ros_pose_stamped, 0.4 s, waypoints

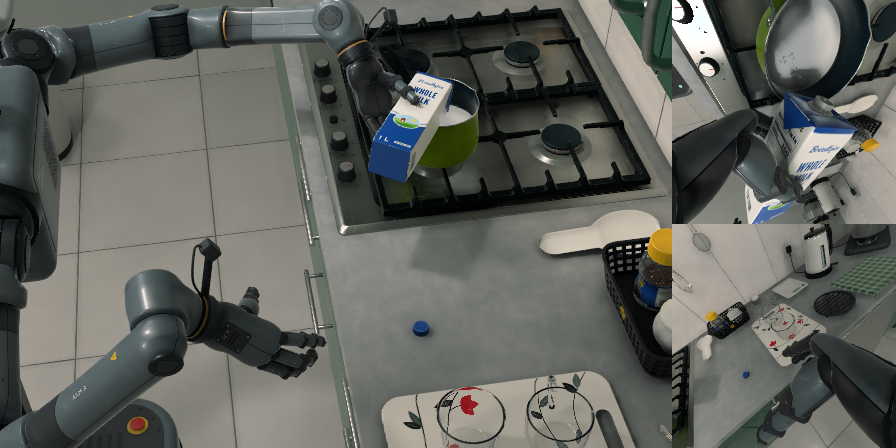R 470 -376 210, 43 68 -60, 64 -69 -33, 96, tips 17 -13 122, 29 106 124, 6 107 125, -18 107 121. L 738 41 205, 47 -88 3, 5 6 100, 62, tips 16 -7 124, 27 -86 125, 6 -86 125, -16 -85 121. Camera 426 -1386 1379, 9 71 -70, 99 -15 -3
right_pose: {position: {x: 0.4697, y: -0.3763, z: 0.2100}, orientation: {x: -0.855, y: -0.259, z: -0.339, w: 0.294}}
right_gripper: {position: 0.0960}
right_thumb: {thumb_x: 0.0168, thumb_y: -0.0127, thumb_z: 0.1219}
right_index: {index_x: 0.0291, index_y: 0.1059, index_z: 0.1235}
right_middle: {middle_x: 0.0056, middle_y: 0.1070, middle_z: 0.1246}
right_ring: {ring_x: -0.0180, ring_y: 0.1068, ring_z: 0.1211}
left_pose: {position: {x: 0.7378, y: 0.0410, z: 0.2050}, orientation: {x: 0.668, y: 0.193, z: 0.150, w: 0.702}}
left_gripper: {position: 0.0617}
left_thumb: {thumb_x: 0.0157, thumb_y: -0.0074, thumb_z: 0.1237}
left_index: {index_x: 0.0271, index_y: -0.0857, index_z: 0.1246}
left_middle: {middle_x: 0.0056, middle_y: -0.0855, middle_z: 0.1246}
left_ring: {ring_x: -0.0160, ring_y: -0.0846, ring_z: 0.1213}

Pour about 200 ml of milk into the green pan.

right_pose: {position: {x: 0.4691, y: -0.3764, z: 0.2102}, orientation: {x: -0.855, y: -0.259, z: -0.340, w: 0.294}}
left_pose: {position: {x: 0.7366, y: 0.0404, z: 0.2112}, orientation: {x: 0.650, y: 0.209, z: 0.133, w: 0.718}}
left_gripper: {position: 0.0470}
left_thumb: {thumb_x: 0.0189, thumb_y: -0.0362, thumb_z: 0.1199}
left_index: {index_x: 0.0261, index_y: -0.0671, index_z: 0.1227}
left_middle: {middle_x: 0.0056, middle_y: -0.0754, middle_z: 0.1234}
left_ring: {ring_x: -0.0158, ring_y: -0.0798, ring_z: 0.1211}
